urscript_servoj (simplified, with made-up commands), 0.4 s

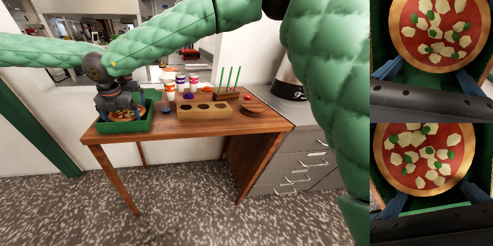R joints 126 -1 -106 104 -63 68 -93, 552 278 38, 10 1 -99, 15 -99 0, 110. L joints 130 53 -124 112 -64 84 58, 680 296 38, -11 -2 -99, -15 99 0, 110. Torso joints 459. Base. Head 2 36. Camera 149 9 334, 80 3 -60, 4 -100 0
right: servoj([2.1991, -0.0104, -1.8567, 1.8213, -1.1068, 1.1798, -1.6249])
right: rq_move(0)
left: servoj([2.2698, 0.9246, -2.1725, 1.9621, -1.1172, 1.4670, 1.0190])
left: rq_move(0)
set_torso([0.459])
set_base([0.000, 0.000, 0.0000])
set_head([0.0417, 0.6281])

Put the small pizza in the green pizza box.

right: servoj([2.1728, -0.0144, -1.8719, 1.8300, -1.1030, 1.1658, -1.6195])
left: servoj([2.2190, 0.9431, -2.1419, 1.9823, -1.1908, 1.4423, 1.0356])
set_base([0.000, 0.000, -0.0001])
